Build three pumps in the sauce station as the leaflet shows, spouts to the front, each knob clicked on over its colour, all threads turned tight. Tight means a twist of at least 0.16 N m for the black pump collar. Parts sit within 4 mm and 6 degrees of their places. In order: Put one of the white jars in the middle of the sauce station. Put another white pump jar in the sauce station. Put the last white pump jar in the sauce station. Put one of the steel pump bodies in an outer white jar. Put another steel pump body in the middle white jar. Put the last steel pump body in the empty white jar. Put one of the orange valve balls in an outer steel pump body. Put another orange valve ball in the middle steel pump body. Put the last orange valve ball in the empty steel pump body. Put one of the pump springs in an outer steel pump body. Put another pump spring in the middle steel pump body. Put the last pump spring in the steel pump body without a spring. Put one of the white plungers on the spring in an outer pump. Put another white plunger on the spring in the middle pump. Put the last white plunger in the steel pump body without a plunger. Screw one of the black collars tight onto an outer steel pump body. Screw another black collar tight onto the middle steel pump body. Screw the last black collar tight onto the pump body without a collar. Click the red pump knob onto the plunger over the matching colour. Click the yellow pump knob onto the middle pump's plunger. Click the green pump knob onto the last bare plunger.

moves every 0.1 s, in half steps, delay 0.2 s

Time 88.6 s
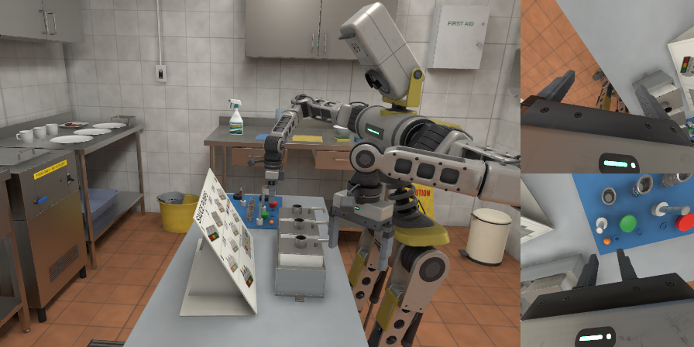C517 R514631581500600500509500600034e545546639 L552601423500600500433500574110e620553398

R503556497e490534494 Le500500498
R504564499e490536490
R502566500
R500564500
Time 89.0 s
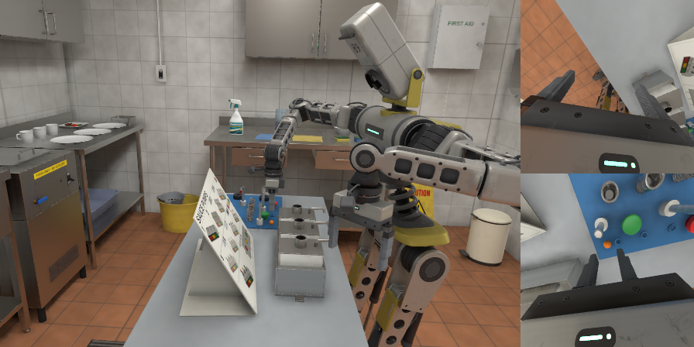C517 R514640580501600500509500600034e543550637 L552601423500600500433500574110e620553398

R502552500
R500538500
R500520500
hold
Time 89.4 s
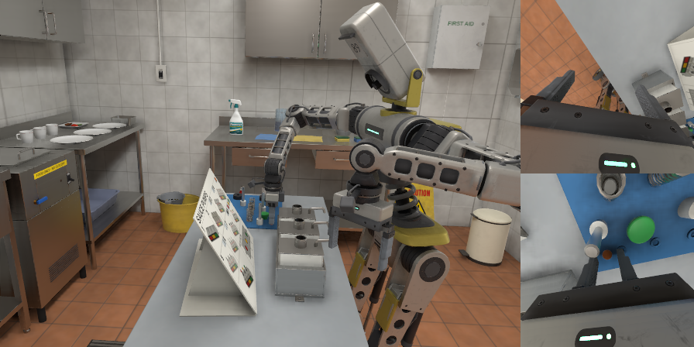C517 R515653580500600500508500600034e540556634 L552601423500600500433500574110e620553398

hold
R500502500500500500477
hold
hold
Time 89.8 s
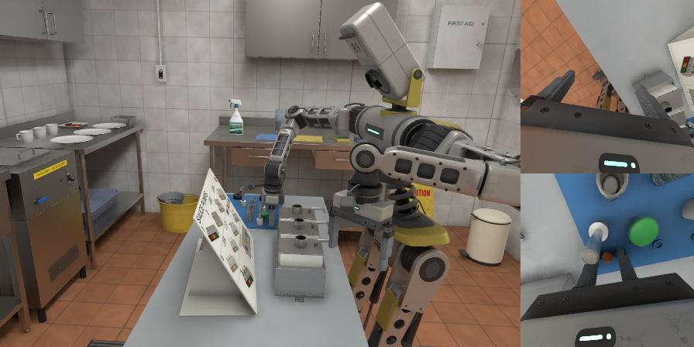C517 R514654580500600500508500600034e539558634 L552601423500600500433500574110e620553398

hold
hold
R500502500498500500493
hold
R500502500500500500504
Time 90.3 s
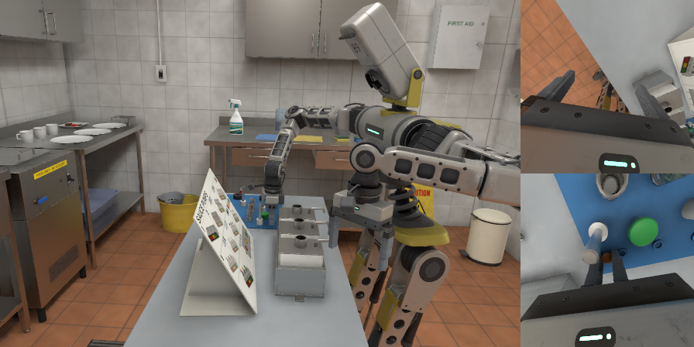C517 R514654580500600501508499600016e539558634 L552601423500600500433500574110e620553398

hold
hold
hold
R502476498498502500500
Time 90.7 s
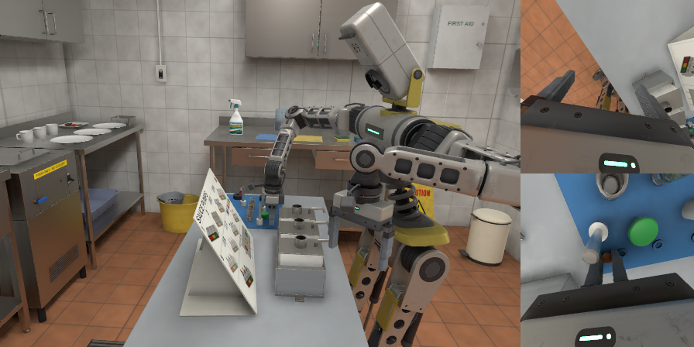C517 R514654580500600501508499600016e539558633 L552601423500600500433500574110e620553398

R504448491
R510422471500504498500
R517406451500508498500e490462492 Le500500498
R524398435500510500500
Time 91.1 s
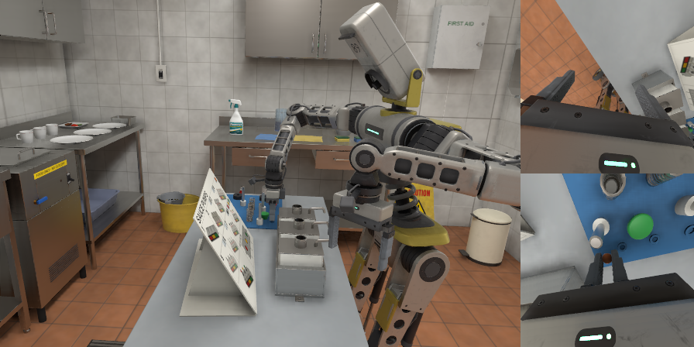C517 R515647579500600500509501600016e541556635 L552601423500600500433500574110e620553398

R530398425500512500500
R538408417502514498500
R545422410502514498500e453460437
R551446408500514500500e451464421
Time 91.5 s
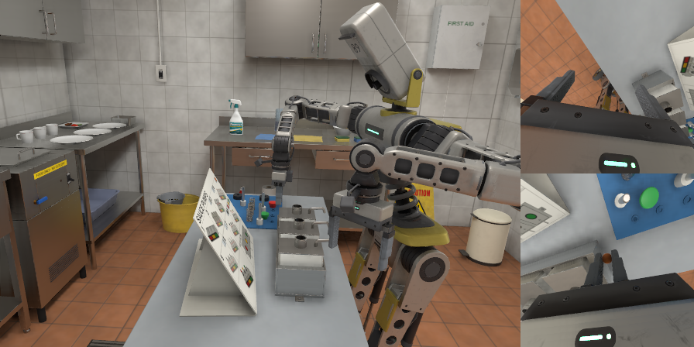C517 R521625564500600500518501598016e537547632 L552601423500600500433500574110e620553398

R554472412500516500500
R542494433498512498500
R527508457498508498500
R512510481
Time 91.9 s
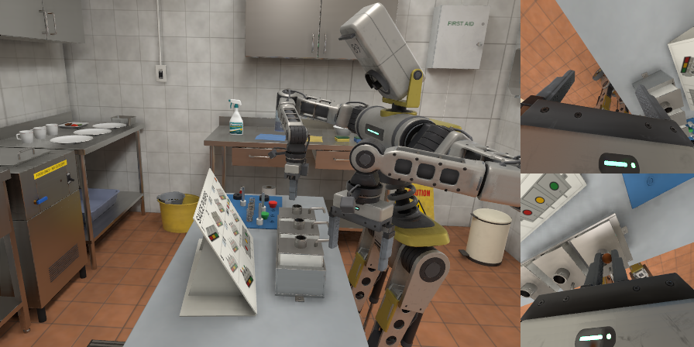C517 R531615545500600501528500596016e527540616 L552601423500600500433500574110e620553398

hold
R500500500
hold
hold
R499508504
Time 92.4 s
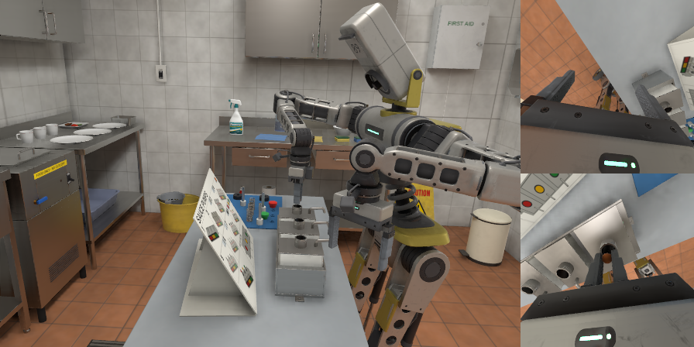C517 R534616541500600500531500595016e524541610 L552601423500600500433500574110e620553398

R497514507
R499516504
R500514502
hold
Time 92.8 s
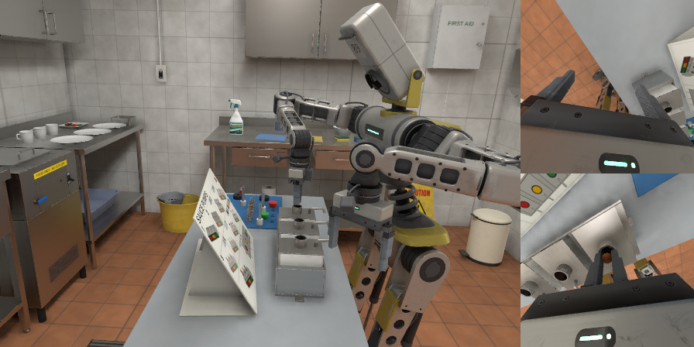C517 R534618542500600500531500595016e524542610 L552601423500600500433500574110e620553398

R500502500500500500510
hold
hold
hold
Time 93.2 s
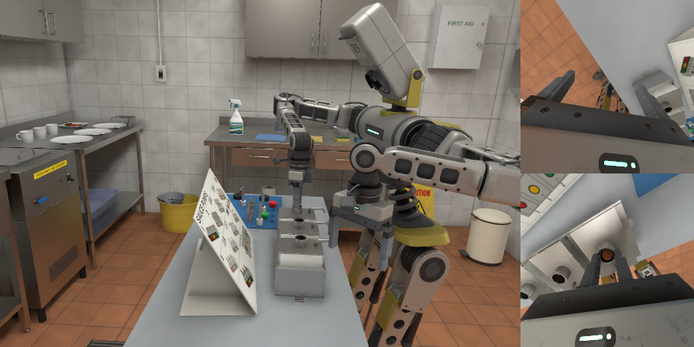C517 R534619542500600500531500595026e524543610 L552601423500600500433500574110e620553398

hold
hold
hold
R498496500
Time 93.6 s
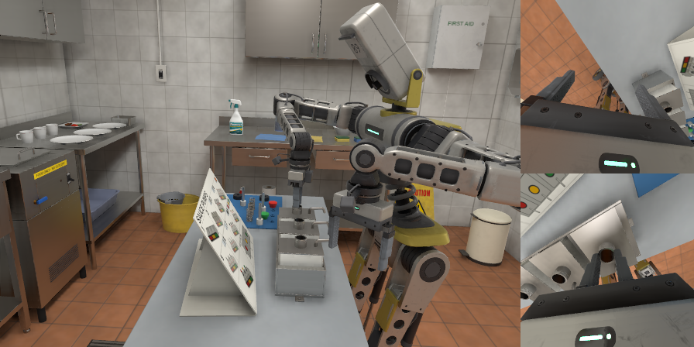C517 R534619542500600500531500595026e524543610 L552601423500600500433500574110e620553398

R494480508
R482468521
R456484549 L500500500
R432508577500502500514
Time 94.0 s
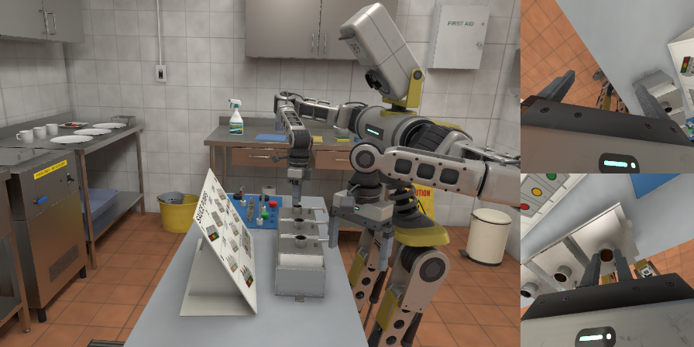C517 R533616543500600500531500595026e525542611 L552601423500600500433500574110e620553398

R417524593e548512577
R414532598500502500500e545514562
R413534596
R415534595502502502500
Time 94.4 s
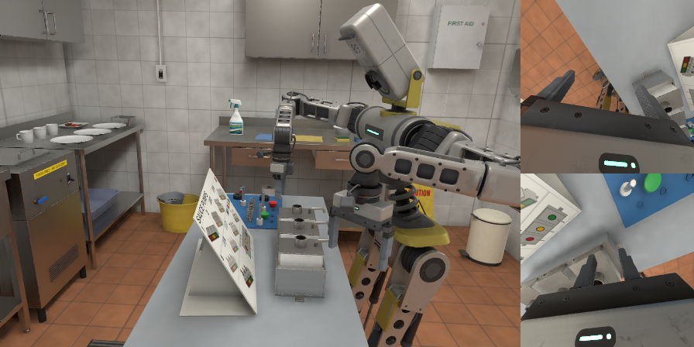C517 R518619560500600499532501595040e533543626 L552601423500600500433500574110e620554398

R421532592502504502500
R427530583
R444522562
R462514541
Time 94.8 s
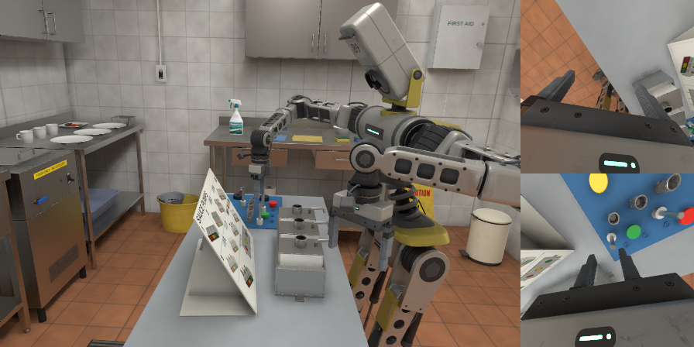C517 R500626580500600500534500594040e540547635 L552601423500600500433500574110e620553398

R482506519
R495502505
hold
hold
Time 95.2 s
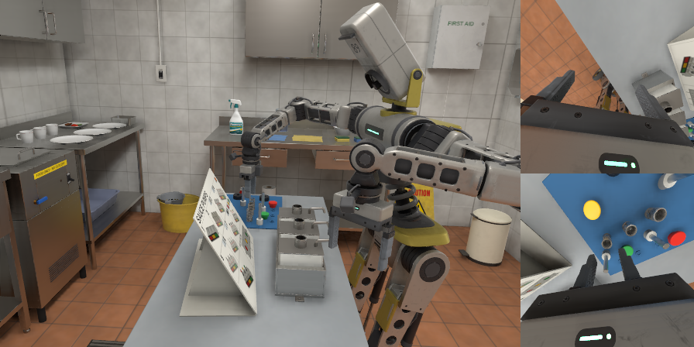C517 R493629588500600500534500594040e541549636 L552601423500600500433500574110e620553398

R500522498
R500544498e490510490
R500560500e485516487
R498564500e489520488
R500558500e489520488
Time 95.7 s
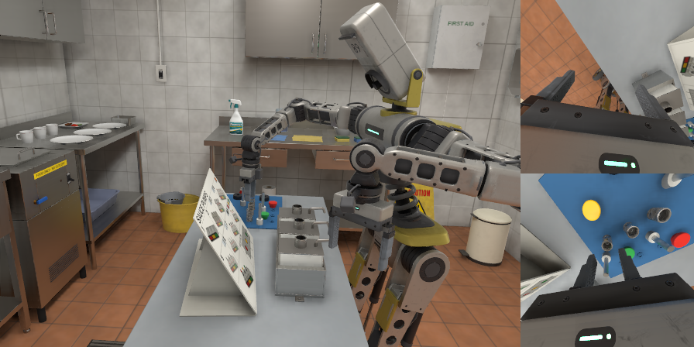C517 R493633588500600500534500594040e540550635 L552601423500600500433500574110e620553398

R500542500
R500522500
hold
hold
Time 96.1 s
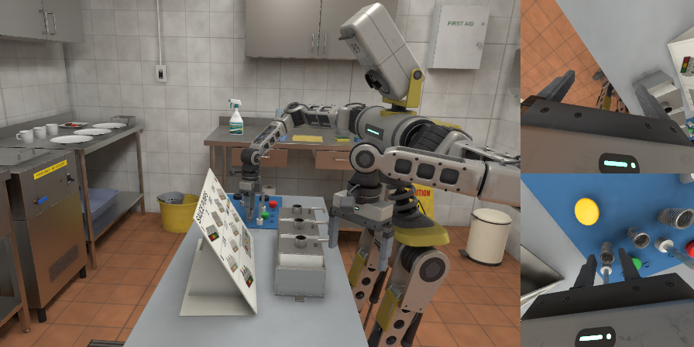C517 R493645588500600500534500594040e537554632 L552601423500600500433500574110e620553398

R500498500498500500479
hold
hold
hold
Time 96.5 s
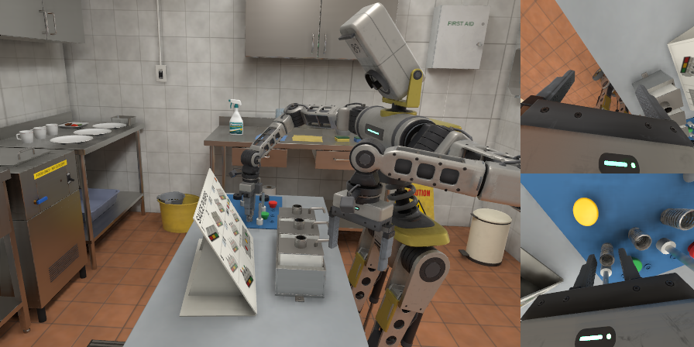C517 R493646588500600500534501594040e537555632 L552601423500600500433500574110e620553398

hold
hold
hold
hold
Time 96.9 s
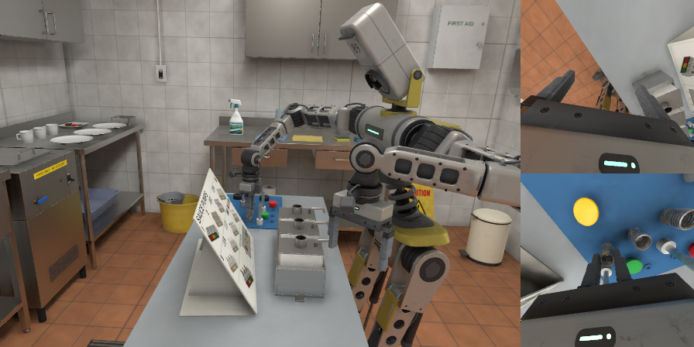C517 R493646588500600499534501594023e538555632 L552601423500600500433500574110e620553398

R500500500500500500495
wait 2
R500474500
R501446494
R506426466500500498500
R513420431499500494500
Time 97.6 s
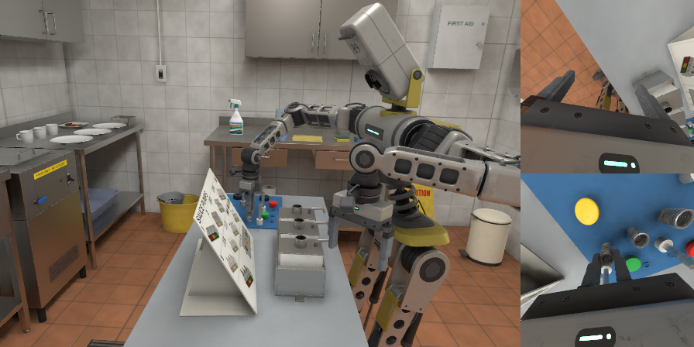C517 R493642588500600499534501594023e538554633 L552601423500600500433500574110e620553398

R516426402498500492500
R521436384498498492500e456472444
R524442380498498492500e454468433
R526444379498498492500
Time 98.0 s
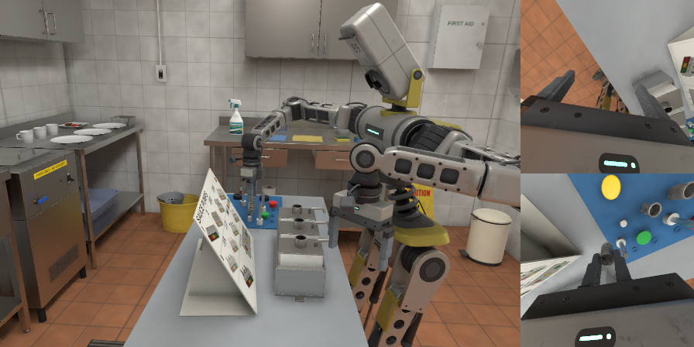C517 R496626572503600498534500594023e535548629 L552601423500600500433500574110e620553398

R527448377496500493500
R531452376496500491500
R537458377496498493500
R543466375496498493500
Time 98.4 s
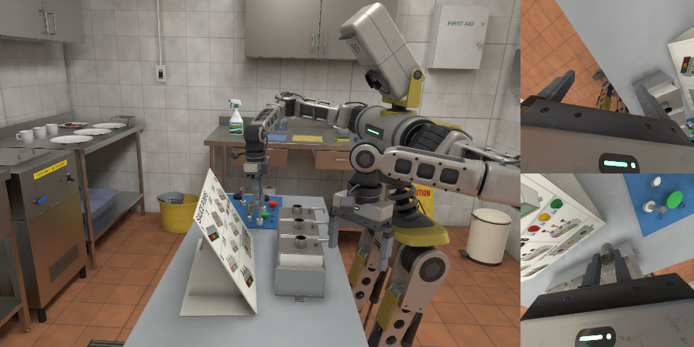C517 R501614545509600497533500594023e525543613 L552601423500600500433500574110e620553398

R549474376496498493500
R553480375496500493500
R560488377496500493500e494496395
R562494379496498493500
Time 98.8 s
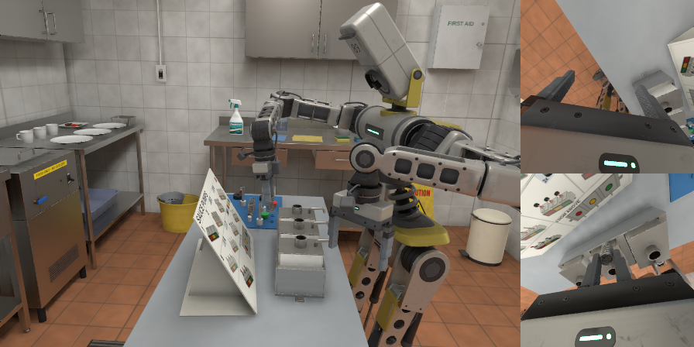C517 R511607518515599495532500595023e519541592 L552601423500600500433500574110e620553398

R560496386497498495500
R554500397497500495500
R540508425
R524514453498500498500
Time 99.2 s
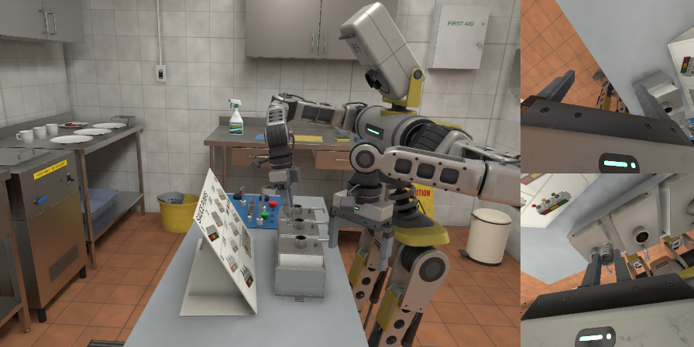C517 R524606492520598494531500595023e519541569 L552601423500600500433500574110e620553398

R510510479
hold
hold
hold
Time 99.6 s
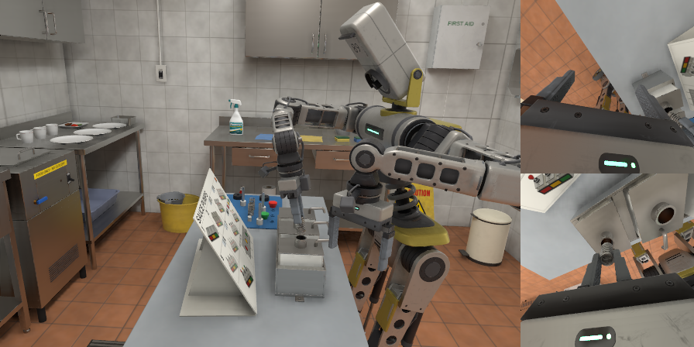C517 R529608483521597493531500595023e522543558 L552601423500600500433500574110e620553398

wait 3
R500502500
R500506500
R500510500
R500512500
R498510500
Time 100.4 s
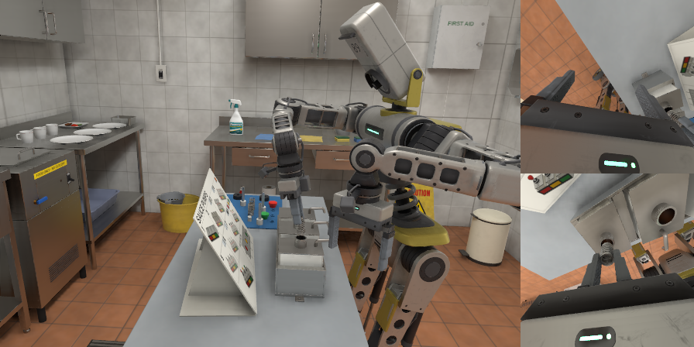C517 R529609483521597493531501595023e522543558 L552601423500600500433500574110e620553398

R498508500
R496506501
R498506500
R500508500502500502500
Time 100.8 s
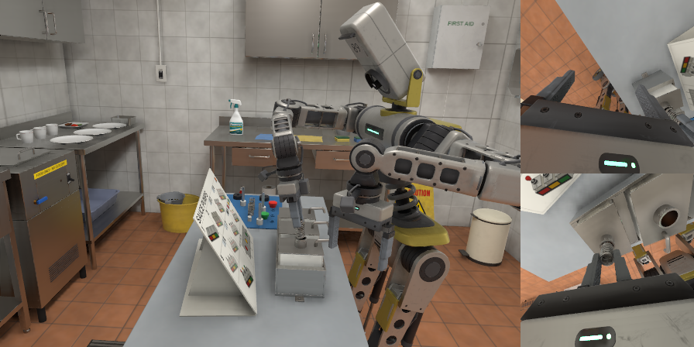C517 R529611483521597493531501595023e522545558 L552601423500600500433500574110e620553398

R502508500504500507500
R502506500503500514500
R504506499504500516500
R504506499506500515500
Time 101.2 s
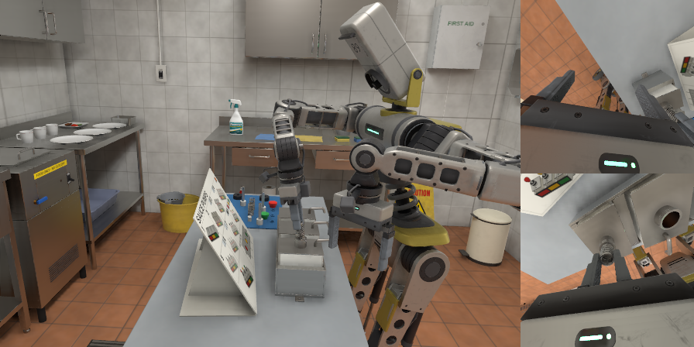C517 R529612483518598494531500595023e522545557 L552601423500600500433500574110e620553398

R505506497506500515500
R505506497506500515500
R504508499505500511500
R504510499502500508500
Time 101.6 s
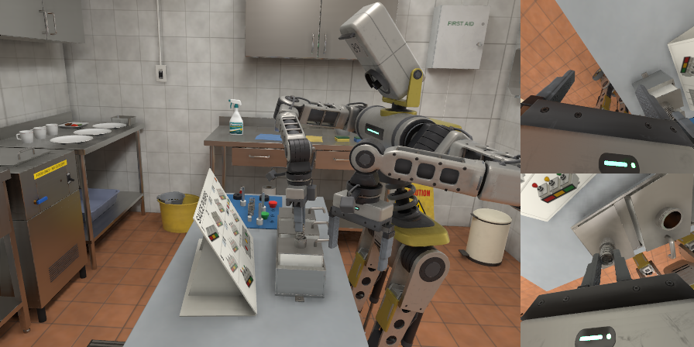C517 R530614482506600498531500595023e523542554 L552601423500600500433500574110e620553398

R502510500
R500510500
R500512500500500500500
R502512500500500502500
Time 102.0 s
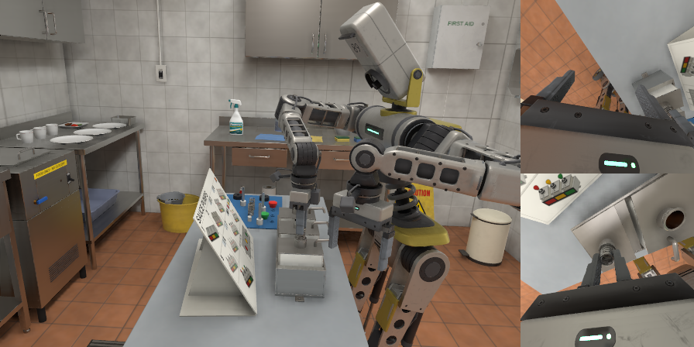C517 R530616482501600499531500595023e525541552 L552601423500600500433500574110e620553398

R502510500
R502510500
R500506500
R500502500500500500511
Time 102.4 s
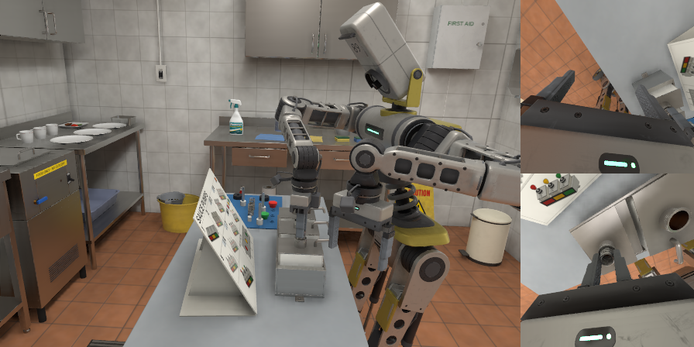C517 R531618482500600499531500595023e525542551 L552601423500600500433500574110e620553398

hold
hold
hold
hold
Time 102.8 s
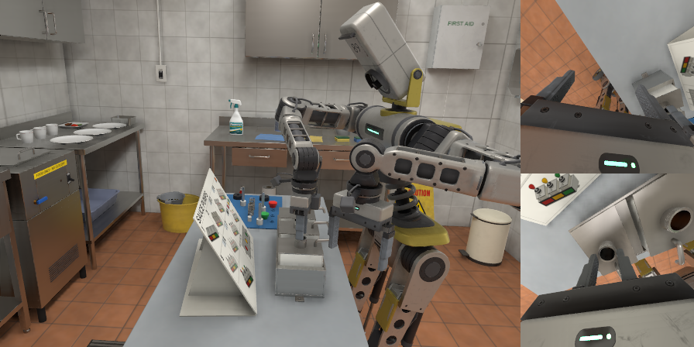C517 R531619482500600500531500595034e525542551 L552601423500600500433500574110e620553398

hold
R497480507
R493464522
R482472557
R472492591
R464508611
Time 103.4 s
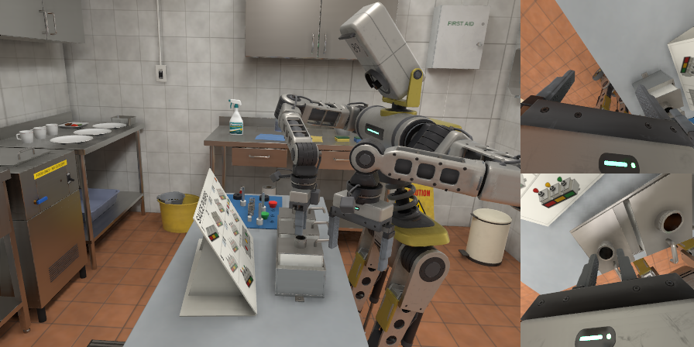C517 R530615484500600500531500595034e524539554 L552601423500600500433500574110e620553398

R463514617502502500506
R464516619
R464516619
R464518621e511498610
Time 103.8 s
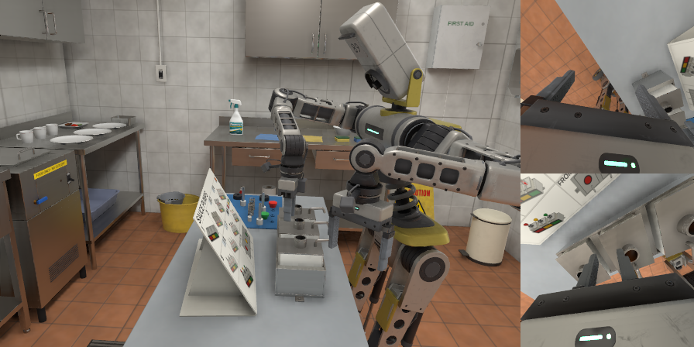C517 R523615507500600499532500595039e519537575 L552601423500600500433500574110e620553398

R464518619e520496606
R464516619500502500500
R464516619
R464518619
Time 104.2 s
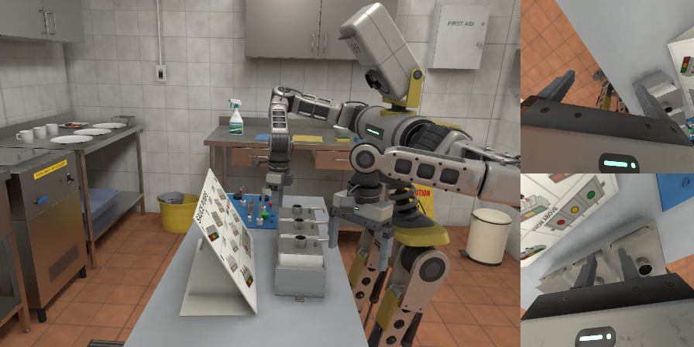C517 R515619533500600500532500595040e522537600 L552601423500600500433500574110e620553398

R462518620
R462516620
R462516620502502502500e551510568
R464516619e551514560
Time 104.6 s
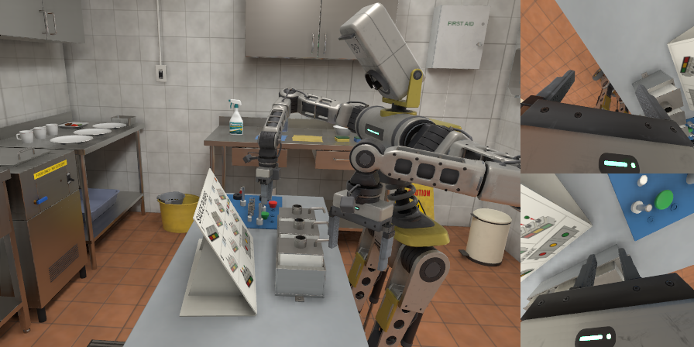C517 R507622559500600499533501594040e531540622 L552601423500600500433500574110e620553398

R463516617e552532558
R468516612e545530545
R470514601502502500500
R476510573
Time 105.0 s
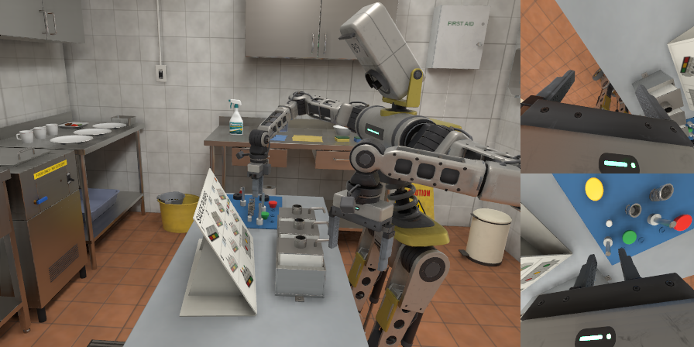C517 R499626585500600499534501594040e543544637 L552601423500600500433500574110e620553398

R485508549
R491502525
R497500507
hold
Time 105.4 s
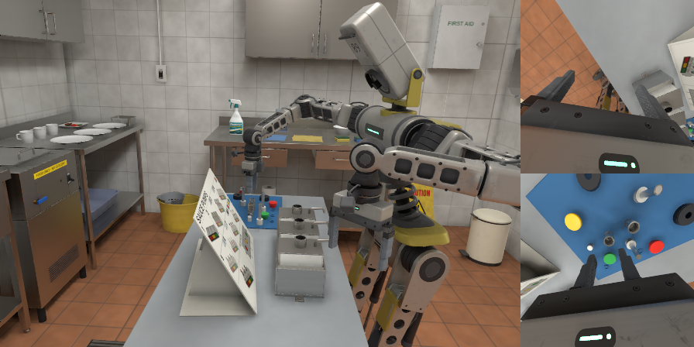C517 R494629602500600500534500594040e548547642 L552601423500600500433500574110e620553398

hold
hold
R500522498
R500544498
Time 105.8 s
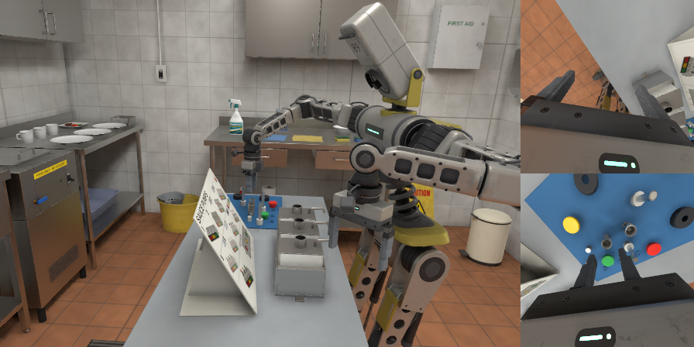C517 R494629603500600500534500594040e549547642 L552601423500600500433500574110e620553398

R500560498
R500564500
R500556500
R500542500
